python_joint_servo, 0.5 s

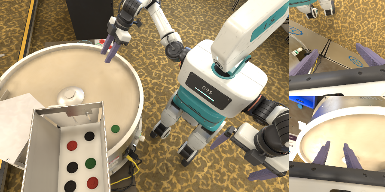R joints 50 118 -11 125 109 -91 44, 322 -451 333, 45 -19 -87, 36 93 -1, 45. L joints 149 39 -110 91 -44 109 -128, 368 209 399, 0 0 -100, 0 100 0, 128. Torso joints 370. Base. Camera 695 54 975, -45 -30 -84, -67 74 9
right.servo_j([0.871, 2.054, -0.192, 2.177, 1.904, -1.591, 0.776])
right.gripper.move(0.045)
left.servo_j([2.604, 0.679, -1.915, 1.596, -0.777, 1.895, -2.233])
left.gripper.move(0.128)
torso.move(0.370)
base.move(0.000, 0.000, 0.000)

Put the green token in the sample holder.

right.servo_j([0.307, 2.041, 0.301, 2.171, 1.972, -1.331, 0.672])
